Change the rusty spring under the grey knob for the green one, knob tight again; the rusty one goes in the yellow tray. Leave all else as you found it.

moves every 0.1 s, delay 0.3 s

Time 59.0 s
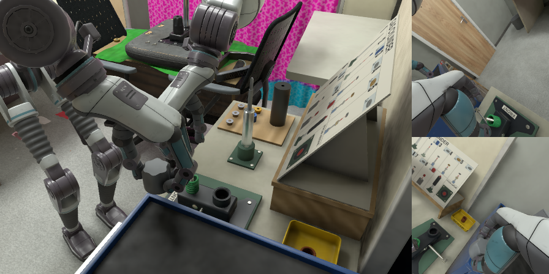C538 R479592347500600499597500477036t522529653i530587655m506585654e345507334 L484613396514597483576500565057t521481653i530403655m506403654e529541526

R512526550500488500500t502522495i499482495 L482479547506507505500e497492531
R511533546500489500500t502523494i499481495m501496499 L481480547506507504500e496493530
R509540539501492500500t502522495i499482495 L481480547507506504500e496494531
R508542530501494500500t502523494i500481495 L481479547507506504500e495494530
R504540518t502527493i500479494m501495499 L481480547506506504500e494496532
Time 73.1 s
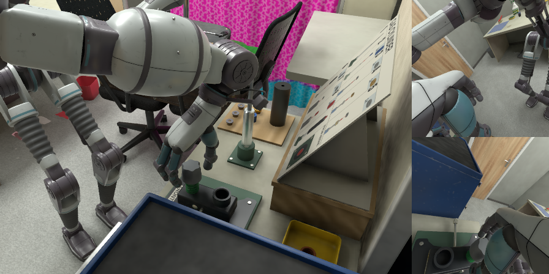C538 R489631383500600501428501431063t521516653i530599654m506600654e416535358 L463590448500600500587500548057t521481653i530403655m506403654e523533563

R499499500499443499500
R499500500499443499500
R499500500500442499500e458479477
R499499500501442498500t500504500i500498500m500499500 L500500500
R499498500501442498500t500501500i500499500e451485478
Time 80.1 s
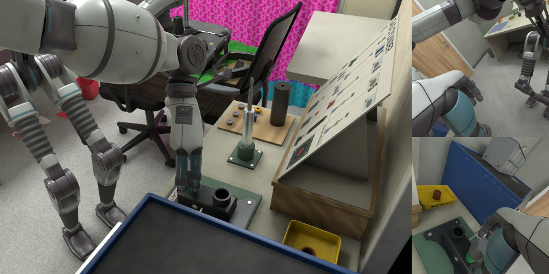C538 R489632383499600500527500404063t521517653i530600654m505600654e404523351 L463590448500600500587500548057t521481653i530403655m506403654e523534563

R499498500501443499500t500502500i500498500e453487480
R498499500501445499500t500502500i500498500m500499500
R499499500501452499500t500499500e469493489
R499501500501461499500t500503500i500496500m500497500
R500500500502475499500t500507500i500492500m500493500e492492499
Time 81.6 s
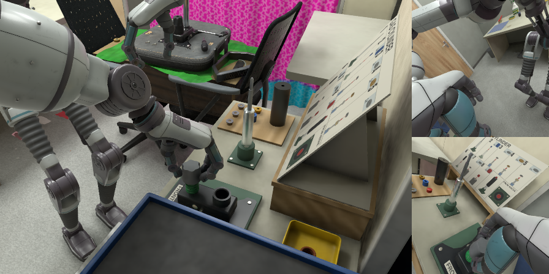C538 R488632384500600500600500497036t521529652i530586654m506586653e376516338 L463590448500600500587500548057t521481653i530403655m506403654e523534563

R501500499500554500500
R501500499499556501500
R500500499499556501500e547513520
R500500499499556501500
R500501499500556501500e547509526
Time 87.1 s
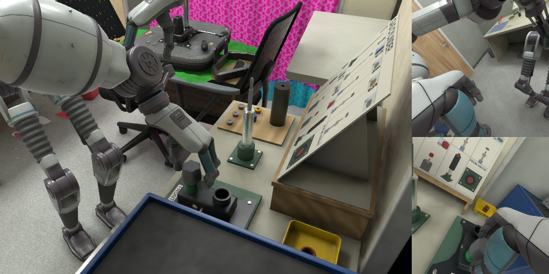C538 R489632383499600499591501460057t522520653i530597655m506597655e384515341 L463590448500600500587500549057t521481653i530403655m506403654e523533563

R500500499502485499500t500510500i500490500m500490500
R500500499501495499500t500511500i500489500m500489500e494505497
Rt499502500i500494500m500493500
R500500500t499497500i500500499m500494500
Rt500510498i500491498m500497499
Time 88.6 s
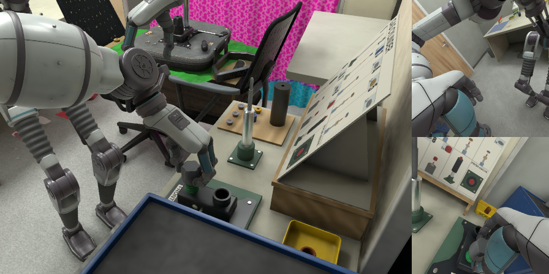C538 R489632383500600502565501424036t521528653i530586654m506584654e384529339 L463590448500600500587500548057t521481653i530403655m506403654e523533563

R500500500499553502500
R500500500499553502500e539513524
R500501500500553502500e540492528
R500501500500553502500e535491526
R500500500500553502500e527500521
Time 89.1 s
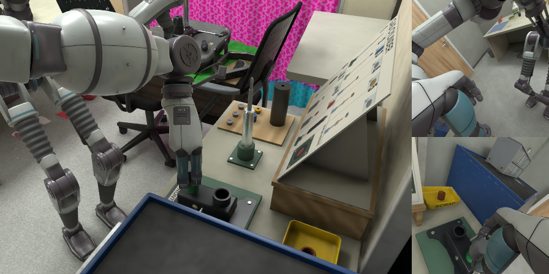C538 R489632383501600501484501401036t521528653i530585654m506583654e405538350 L463590448500600500587500548057t521481653i530403655m506403654e523533563

R500500500501553502500e520505516
R500500500501553501500
R500500500501553501500e505516504
R500500500501553501500t506532490i499479494m501491497
R501500500501553500500
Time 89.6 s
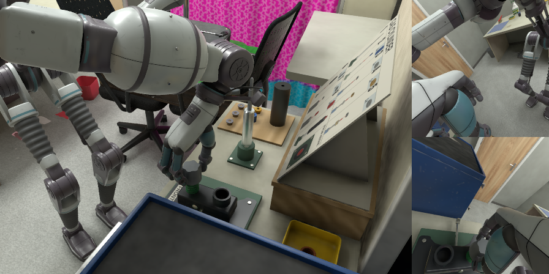C538 R489632383501600500409500458036t521528653i531585654m506584654e417538359 L463590448500600500587500548057t521481653i530403655m506403654e523533563

R500500500501553500500
R500500499501553500500
R500500499501553500500e471509479
R500499499501553499500
R500499498501553499500e455512472
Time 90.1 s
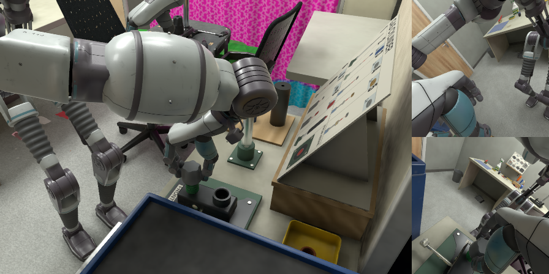C538 R489632384499600499414500550036t522529653i531586655m506584654e412547355 L463590448500600500587500548057t521481653i530403655m506403654e523533563

R500499498502553498500
R500498499501553498500
R501498499501552498500
R502498499501548498500t512531492e454490480
R501498499501543498500
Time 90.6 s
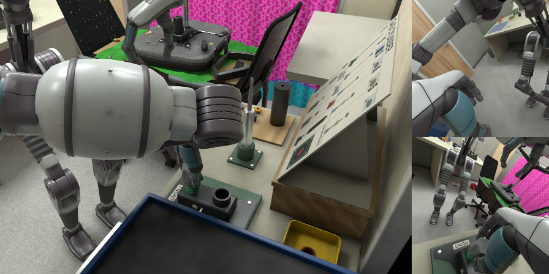C538 R488632383498600499500501600035t516530652i532585655m506585654e390551342 L463590448500600500587500548057t521481653i530403655m506403654e523534563

R501498499500537498500
R501498499500531498500t510530491i497479494m500490497
R501498499500525498500t512529491i497480494
R502498499500517498500t514528492
R502497498500509498500i497481495m500490497
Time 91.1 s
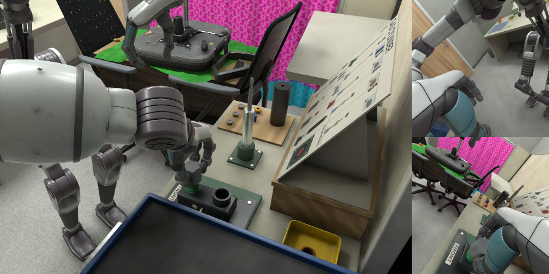C538 R488632384498600500559501581035t517529653i532585655m506585654e373544335 L463590448500600500587500548057t521481653i530403655m506403654e523533563

Rt516528492i497482495
hold
hold
Rt509514498i498491498m500495499
Rt499500500i500499500m500499500
R503498497499502499500t499499500i500501500m500501500
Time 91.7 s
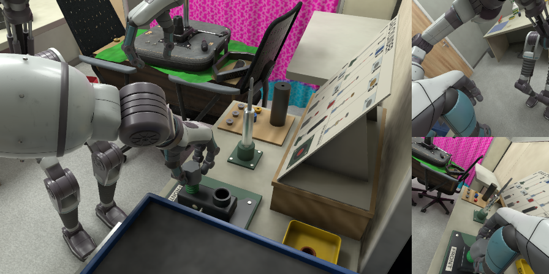C538 R488632384499600501569500572036t517529653i531585655m506586655e371542334 L463590448500600500587500548057t521481653i530403655m506403654e523533563

R502497497499501499500
R501490498t500500499i500500499m500501500
R500480499t500499500i500499500m500502500
R499467500499499499500t500495500i500503500m500505500
R496457500500496500500t503493500i499507499m500508499
R487452500500490500500t504492500i498510499m500510499e489481498
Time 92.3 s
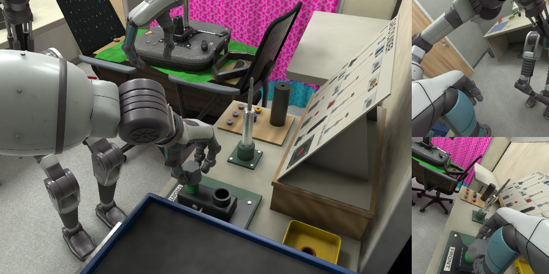C538 R489626383500600500570500571041t516526653i532588655m506588655e370539334 L463590448500600500587500548057t521481653i530403655m506403654e523533563

R477453499500483500500t504491501i498511500m500511500
R467460499500480500500t503491500i499510500m500511500
R461467499500480501500t501492500i500508500m500508500
R465477500500486501500t501495500i500505500
R475485500500492501500
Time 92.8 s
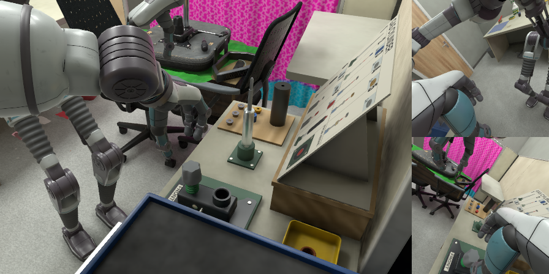C538 R480605383501600500554500584065t520515653i530601655m506601654e362531332 L463590448500600500587500548057t521481653i530403655m506403654e523533563

R487494500
hold
hold
hold
hold
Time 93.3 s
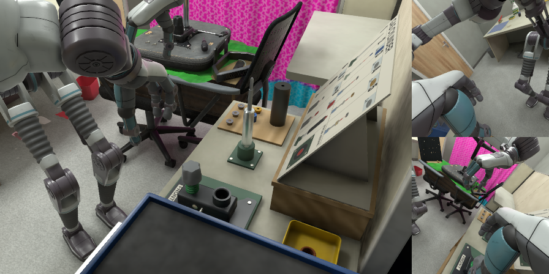C538 R469598383500600500541500591075t521510653i530606655m506606654e354529331 L463590448500600500587500549057t521481653i530403655m506403654e523533563

hold
hold
R500500500
hold
hold
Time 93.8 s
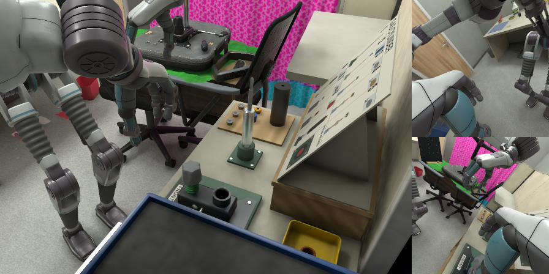C538 R469598383500600500542500591075t521510653i530606655m506606654e355529331 L463590448500600500587500548057t521481653i530403655m506403654e523533563

hold
hold
hold
hold
hold
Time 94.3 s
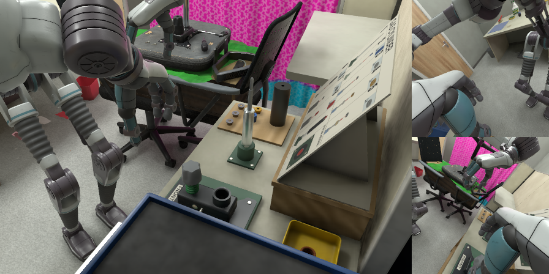C538 R469598383500600500541500591075t521510653i530606655m506606654e355529331 L463590448500600500587500548057t521481653i530403655m506403654e523533563

hold
hold
hold
hold
hold
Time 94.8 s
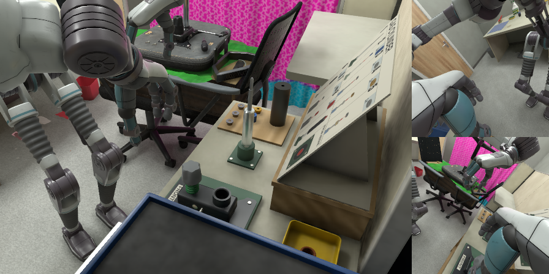C538 R469598383500600500541500591075t521510653i530606655m506606654e355529331 L463590448500600500587500548057t521481653i530403655m506403654e523533563

done
